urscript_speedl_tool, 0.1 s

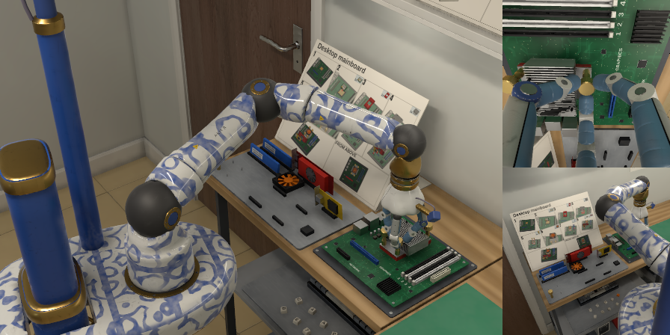R 285 1136 1333, 0 100 -1, -100 0 -10, 17, tips 0 -16 146, 14 9 147, -16 9 148. Base. Camera 1212, -2 57 82, 100 4 0

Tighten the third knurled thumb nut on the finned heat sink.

speedl(in_tool([0.000, 0.000, 0.000, 0.06, -0.03, -2.02]), a=5)
rq_move(219)
set_thumb([0.000, 0.000, 0.000])
set_index([0.017, 0.011, -0.004])
set_middle([-0.011, 0.000, -0.007])
set_base([0.000, 0.000, 0.00])
